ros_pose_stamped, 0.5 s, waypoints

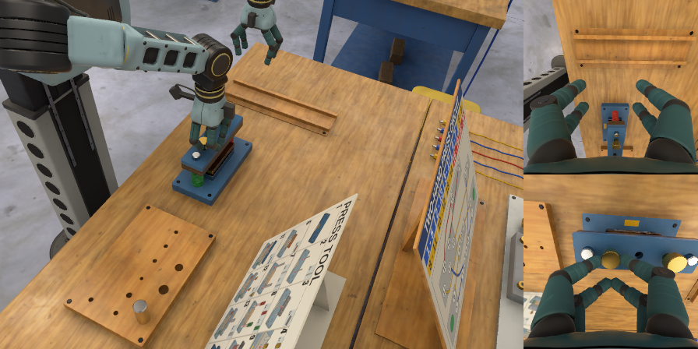R 437 -40 136, 0 0 -100, -8 100 0, 21, tips 17 -18 130, 19 19 130, -19 6 127, -19 -6 127. L 398 263 191, 0 0 -100, 100 1 0, 66, tips 19 41 131, 19 -41 131, -19 -41 131, -19 41 131. Camera 791 -629 803, -24 62 -74, 90 43 7
right_pose: {position: {x: 0.4374, y: -0.0398, z: 0.1361}, orientation: {x: -0.038, y: 0.999, z: 0.000, w: 0.001}}
right_gripper: {position: 0.0211}
right_thumb: {thumb_x: 0.0172, thumb_y: -0.0185, thumb_z: 0.1304}
right_index: {index_x: 0.0186, index_y: 0.0188, index_z: 0.1305}
right_middle: {middle_x: -0.0186, middle_y: 0.0063, middle_z: 0.1273}
right_ring: {ring_x: -0.0186, ring_y: -0.0060, ring_z: 0.1273}
left_pose: {position: {x: 0.3976, y: 0.2631, z: 0.1910}, orientation: {x: 0.705, y: 0.710, z: 0.001, w: 0.000}}
left_gripper: {position: 0.0660}
left_thumb: {thumb_x: 0.0190, thumb_y: 0.0413, thumb_z: 0.1306}
left_index: {index_x: 0.0186, index_y: -0.0410, index_z: 0.1311}
left_middle: {middle_x: -0.0186, middle_y: -0.0411, middle_z: 0.1311}
left_ring: {ring_x: -0.0186, ring_y: 0.0412, ring_z: 0.1310}

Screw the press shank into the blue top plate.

right_pose: {position: {x: 0.4373, y: -0.0399, z: 0.1488}, orientation: {x: -0.035, y: 0.999, z: -0.001, w: 0.001}}
right_gripper: {position: 0.0371}
right_thumb: {thumb_x: 0.0184, thumb_y: -0.0264, thumb_z: 0.1314}
right_index: {index_x: 0.0186, index_y: 0.0262, index_z: 0.1315}
right_middle: {middle_x: -0.0186, middle_y: 0.0245, middle_z: 0.1307}
right_ring: {ring_x: -0.0186, ring_y: -0.0243, ring_z: 0.1307}
left_pose: {position: {x: 0.3976, y: 0.2633, z: 0.1909}, orientation: {x: 0.705, y: 0.710, z: 0.001, w: 0.000}}
left_gripper: {position: 0.0668}
left_thumb: {thumb_x: 0.0190, thumb_y: 0.0419, thumb_z: 0.1306}
left_middle: {middle_x: -0.0186, middle_y: -0.0410, middle_z: 0.1312}
left_ring: {ring_x: -0.0186, ring_y: 0.0410, ring_z: 0.1310}
